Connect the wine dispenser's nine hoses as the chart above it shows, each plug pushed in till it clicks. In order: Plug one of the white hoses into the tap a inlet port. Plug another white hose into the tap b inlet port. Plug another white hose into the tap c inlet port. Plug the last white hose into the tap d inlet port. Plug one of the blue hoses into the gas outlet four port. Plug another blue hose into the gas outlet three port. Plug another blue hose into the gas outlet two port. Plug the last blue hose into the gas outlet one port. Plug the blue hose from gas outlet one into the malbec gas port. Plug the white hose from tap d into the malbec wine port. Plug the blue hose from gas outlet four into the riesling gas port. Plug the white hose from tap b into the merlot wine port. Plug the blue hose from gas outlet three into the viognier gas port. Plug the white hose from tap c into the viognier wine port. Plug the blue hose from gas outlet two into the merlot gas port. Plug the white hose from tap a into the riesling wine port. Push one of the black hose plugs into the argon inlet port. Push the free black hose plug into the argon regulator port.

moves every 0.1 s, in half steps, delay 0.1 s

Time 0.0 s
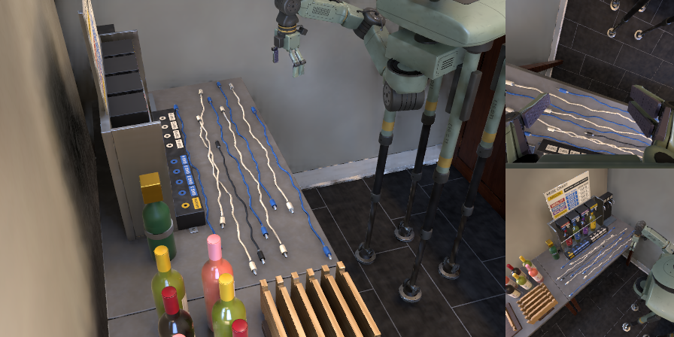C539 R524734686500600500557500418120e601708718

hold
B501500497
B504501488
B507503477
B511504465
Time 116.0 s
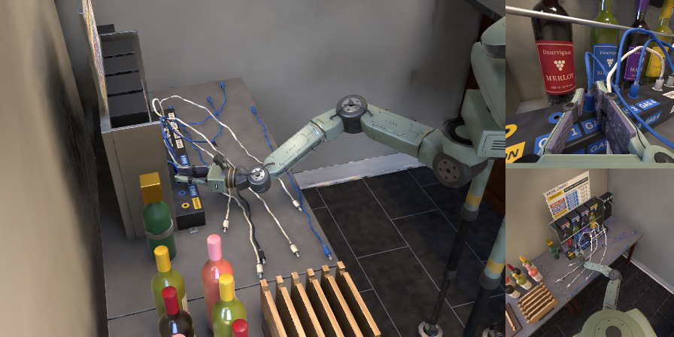C539 R436764574402505517517499598021e572732604

R506500499
R526494497
R546482492
R559458490499504494500
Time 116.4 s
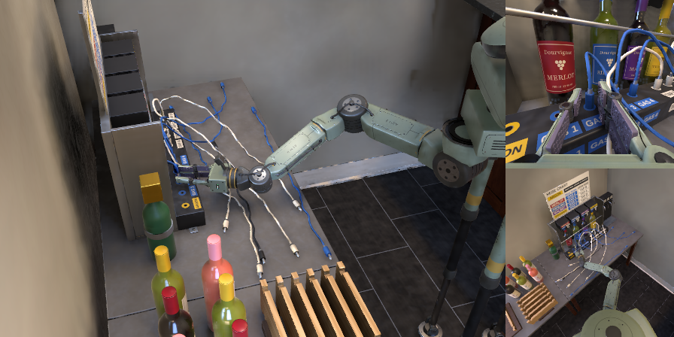C539 R439764574402505517517499598027e573731605

R560438491497510486505
R544420493494518478500
R533412493493522472513
R539416480490524471500e506404474
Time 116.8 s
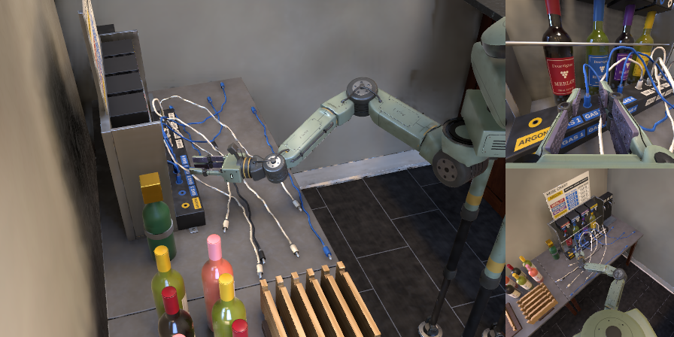C539 R451750572405517526526499596033e579710607

R556430468489524469514e503454485
R569454456488522467500e493494492
R580476450487524468508e488492486
R586492444486524471500e480488477
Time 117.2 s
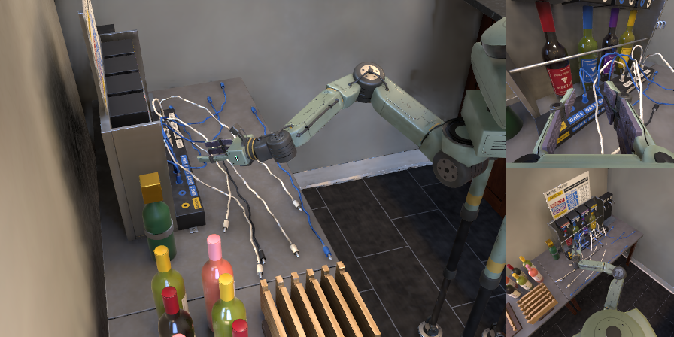C539 R463737565416539538541499591051e578704605

R586500442484524472500e473506476
R584504445483524470500e469510474
R584508445481524471500e473492469
R585504443481524474500e479476466
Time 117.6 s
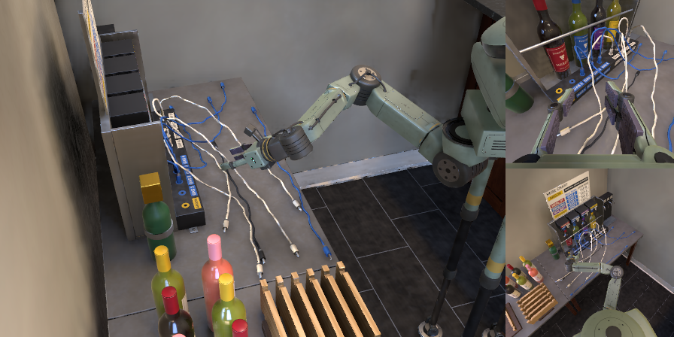C539 R482737554434560545556500583052e573703600

R586504442481524474500e479482466
R586504442478524473500e476496470
R585504443476524474500e481490471
R587504443477524476500e494468473
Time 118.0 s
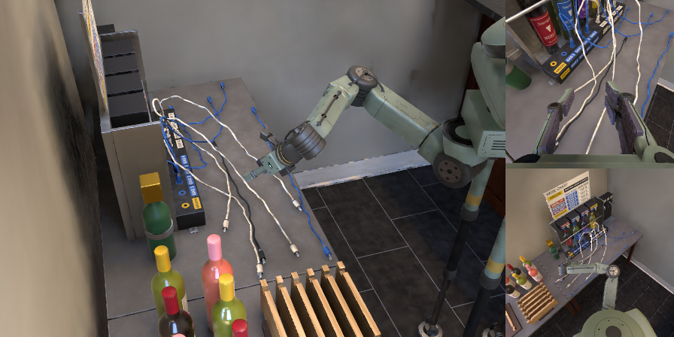C539 R500738542453577544569500572052e570701594

R586504444478524478500e501464477
R585504443474524478500e495486482
R584504441472524479500e489504488
R586504442472524479500e498492492
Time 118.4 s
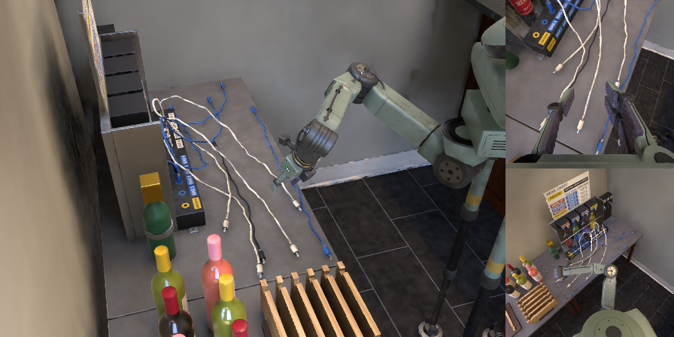C539 R516739531470588538579501561052e569696591

R586508442473524481500e507482496
R581522445472524484500e505498504
R573542450471524485500e497526515
R555566459469524486500e495552528
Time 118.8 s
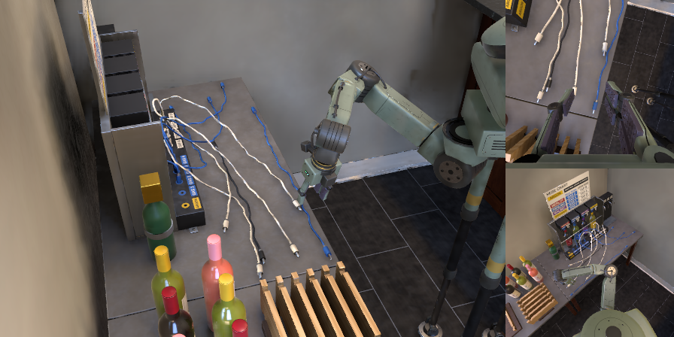C539 R534741519487596523588501547052e570695590

R537584472469524486500e498568538
R521594484470522487500e504578544
R507590492473520490500e509578543
R502576496483512494500e507560528
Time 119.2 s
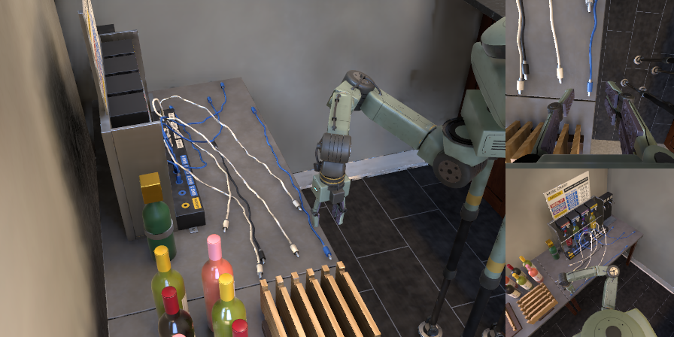C539 R542760513499600501596500529052e570712599

R502554499e502534512
R500526500
hold
R500500500
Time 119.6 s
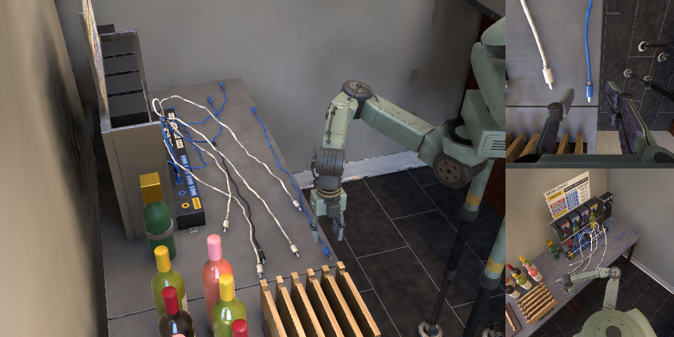C539 R542770513501600496597500526052e570716601

hold
R500502500500500500469
R500512500
R500522500
R502528499
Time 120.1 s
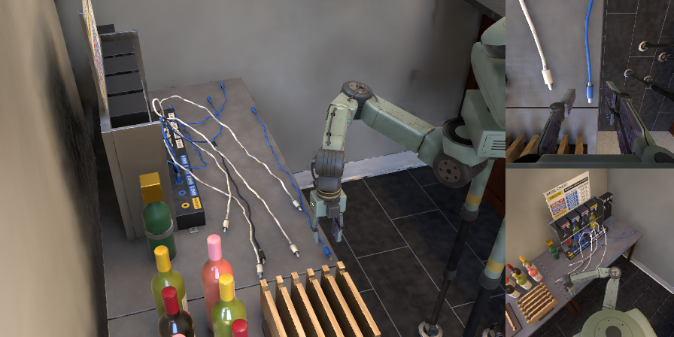C539 R543772513501600496597500526040e570717601

R500528500
R499530498
R499530498
R502526499
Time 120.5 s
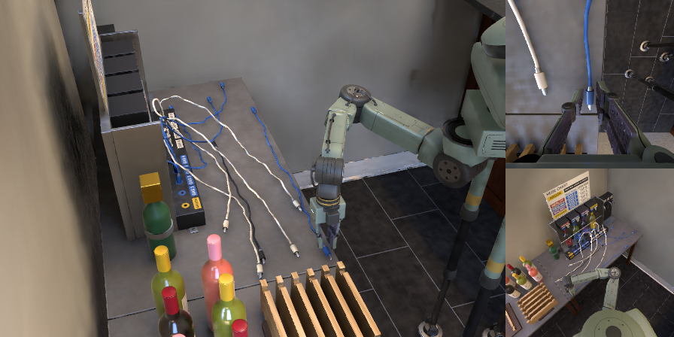C539 R542778512501600496597500526021e570720601

R500518500e500502500
R500510500
hold
hold
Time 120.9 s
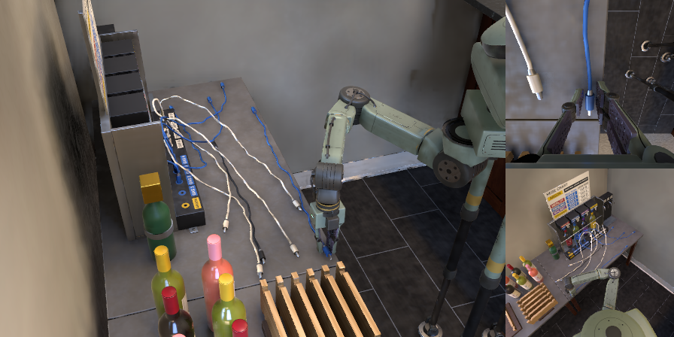C539 R543781512501600496597500526021e570721601

R500500500500500500479
hold
hold
hold
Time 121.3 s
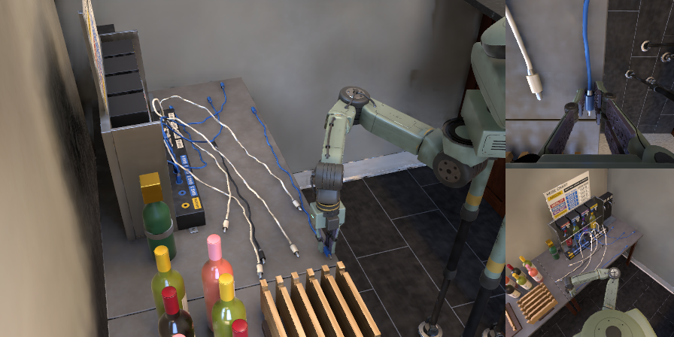C539 R543781512501600496597500526015e570722601

hold
hold
hold
hold
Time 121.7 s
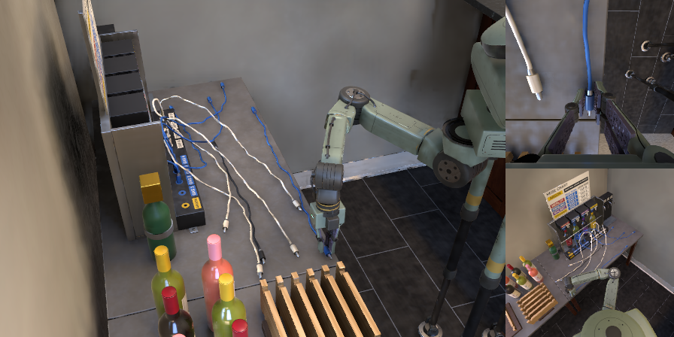C539 R543781512501600496597500526014e570722601

hold
hold
R499474503
R495448507503500501500
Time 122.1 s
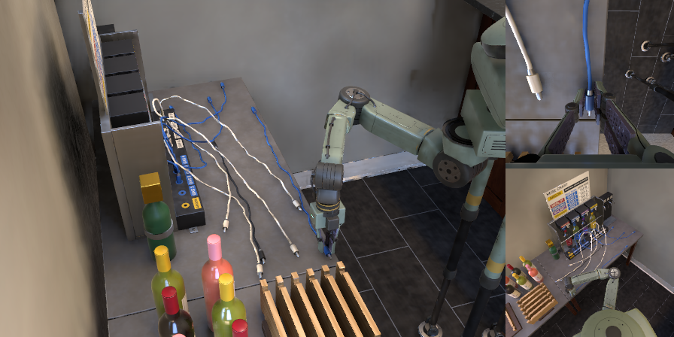C539 R543779513501600496597500526014e570721601

R487426514516500505500
R478414517530500508500e484414456
R462412517537498509500e481402437
R448418518540498510500
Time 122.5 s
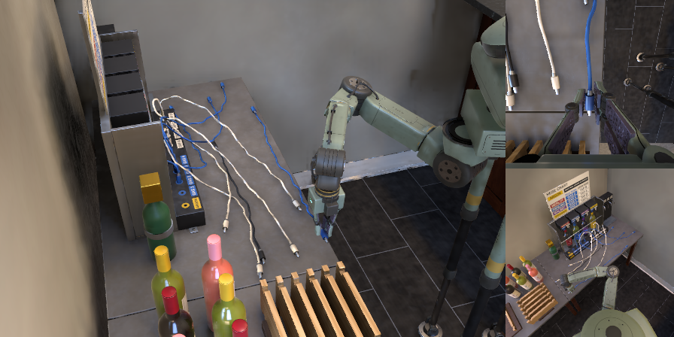C539 R538762516496599513596500526014e568705594

R438432517538494511500
R433442515534490511500
R430454514532482512500
R429464513530476513500e491466452
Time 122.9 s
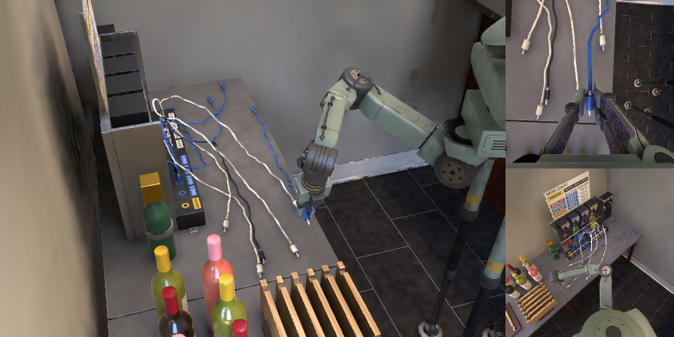C539 R524749519488592537594499533014e564695581

R426470512528474514500e494470457
R426472512528474514500e495476464
R428474511527474515500e497480470
R425472510526474517500e499482473
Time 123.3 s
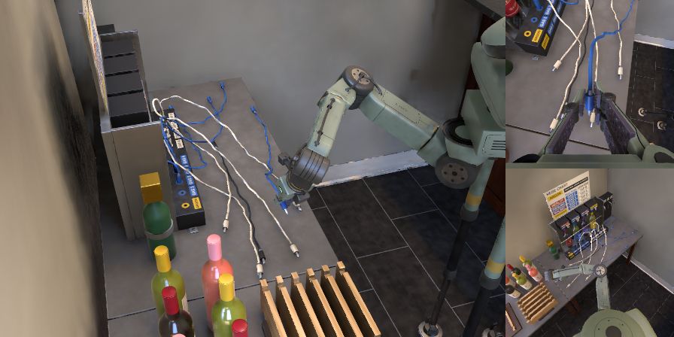C539 R508743522472581552587499550014e563689573

R426472512524474518500e501484481
R427474514524472518500e496500493
R426476519525472520500e493514504
R425480522524474521500e492524514
